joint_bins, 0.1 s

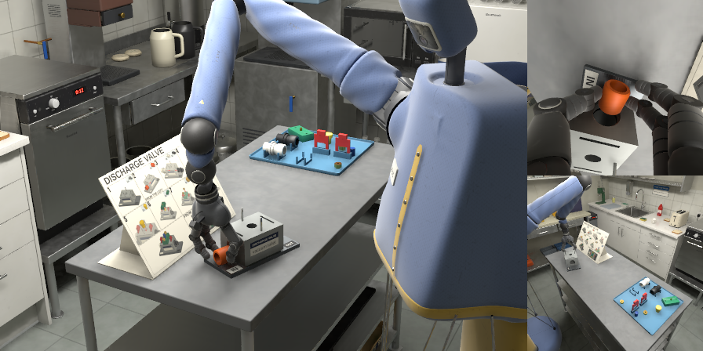R joints -54 142 31 129 -54 9 -152, 538 -320 45, -15 -9 -98, 74 -67 -5, 42, tips 0 -31 176, 15 41 178, -15 27 179. Torso joints 744. Base. Camera 615 1387 1025, -10 -91 -40, -99 12 -2

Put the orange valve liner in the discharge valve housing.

128 128 128 128 128 128 128 48 128 124 129 128 128 128 128 134 130 128 128 128 128
